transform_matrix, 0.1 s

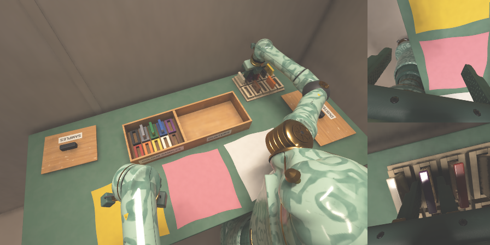R 120 -772 49, 10 -22 -97, -91 -42 0, 26. L 475 -32 256, 0 0 -100, 0 -100 0, 110. Base. Camera 356 78 870, 8 -54 -84, -99 -9 -4
right matrix: 0.408 -0.907 0.099 0.120 -0.881 -0.420 -0.218 -0.772 0.239 0.001 -0.971 0.049; gripper: 0.026
left matrix: 1.000 -0.001 -0.002 0.475 -0.001 -1.000 0.001 -0.032 -0.002 -0.001 -1.000 0.256; gripper: 0.110
base: 0.000 0.000 0.000

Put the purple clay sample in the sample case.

right matrix: 0.409 -0.907 0.099 0.120 -0.881 -0.420 -0.218 -0.772 0.240 0.002 -0.971 0.049; gripper: 0.023
left matrix: 1.000 -0.001 -0.002 0.475 -0.001 -1.000 0.001 -0.031 -0.002 -0.001 -1.000 0.256
